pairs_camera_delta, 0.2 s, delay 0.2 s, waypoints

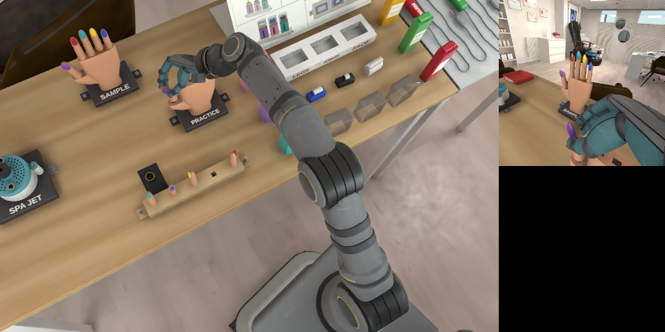R -181 -170 1025, -49 65 58, -63 -72 28, 15, tips 13 26 105, 18 54 105, 3 53 105. Base. Camera 1061, 3 -36 -93

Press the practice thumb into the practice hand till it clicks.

position x=+0 y=+3 z=+7 grip=-14 thumb thumb_x=+0 thumb_y=+4 thumb_z=-1 index index_x=+0 index_y=-2 index_z=-1 middle middle_x=+0 middle_y=-2 middle_z=+0 | base forward=+0 left=+0 turn_left=+0.0
